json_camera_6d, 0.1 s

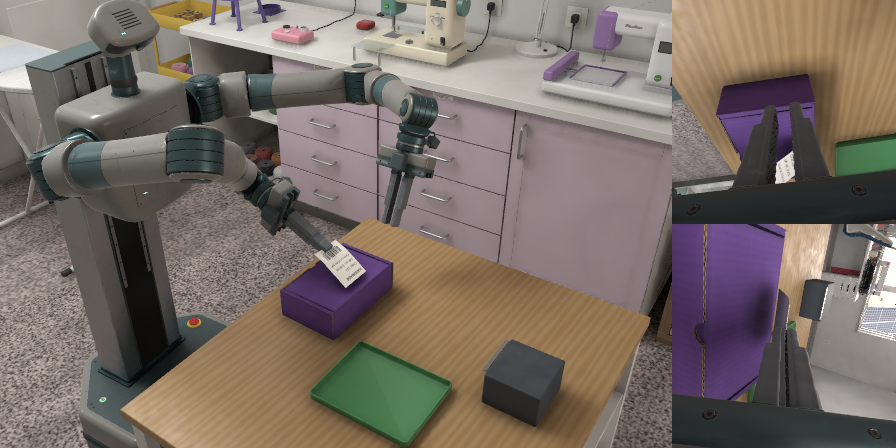R -25 52 1523, 74 63 -25, 31 -64 -70, 0. L 129 -9 1595, -23 95 21, 79 30 -53, 14. Base. Camera 993, -3 -84 -53
{"right": {"position": [-0.025, 0.052, 1.523], "rotation": [0.605, -0.440, 0.664, 0.307, -0.641, -0.704], "gripper": 0.000}, "left": {"position": [0.129, -0.009, 1.595], "rotation": [0.566, -0.043, 0.824, 0.793, 0.303, -0.529], "gripper": 0.014}, "base": [0.000, 0.000, 0.000]}

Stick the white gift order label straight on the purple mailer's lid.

{"right": {"position": [-0.026, 0.065, 1.533], "rotation": [0.611, -0.437, 0.660, 0.306, -0.639, -0.706], "gripper": 0.000}, "left": {"position": [0.102, 0.014, 1.568], "rotation": [0.565, -0.043, 0.824, 0.793, 0.303, -0.529], "gripper": 0.014}, "base": [0.000, 0.000, 0.000]}
